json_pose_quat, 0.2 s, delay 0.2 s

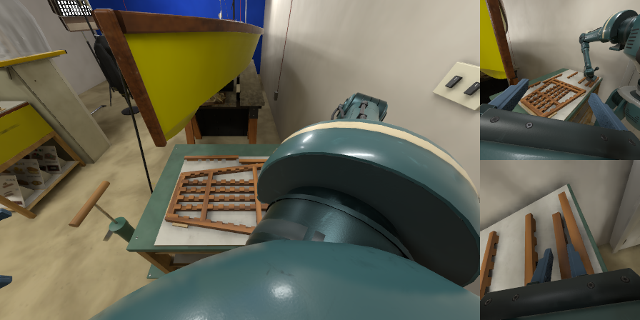R -27 -468 52, -54 -55 -64, -56 80 -22, 27. L 446 97 336, -25 -97 -7, -94 26 -21, 110. Base. Head -53 43. Camera 79 -66 613, 44 -58 -69, -80 -60 0
{"right": {"position": [-0.027, -0.468, 0.052], "rotation": [0.365, 0.225, -0.876, 0.219], "gripper": 0.027}, "left": {"position": [0.446, 0.097, 0.336], "rotation": [0.492, 0.386, -0.621, 0.473], "gripper": 0.110}, "base": [0.000, 0.000, 0.000], "head": [-0.926, 0.758]}

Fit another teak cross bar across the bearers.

{"right": {"position": [-0.024, -0.471, 0.042], "rotation": [0.396, 0.268, -0.868, 0.130]}}
